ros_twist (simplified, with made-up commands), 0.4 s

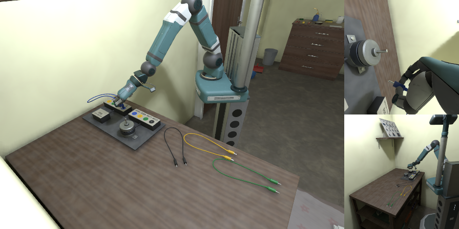R 583 282 140, 60 -14 -78, 43 89 16, 2, tips 18 33 107, 19 55 109, 7 45 63. Base. Camera 327 1087 667, -2 -80 -60, -100 3 -2

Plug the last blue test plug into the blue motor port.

twist: {linear: {x: -0.083, y: -0.092, z: -0.088}, angular: {x: -0.38, y: -0.36, z: 0.26}}
gripper: {position: 0.000}
thumb: {thumb_x: 0.000, thumb_y: 0.000, thumb_z: 0.000}
index: {index_x: 0.000, index_y: 0.000, index_z: 0.000}
middle: {middle_x: 0.000, middle_y: 0.000, middle_z: 0.000}
cmd_vel: {linear: {x: 0.000, y: 0.000}, angular: {z: 0.000}}
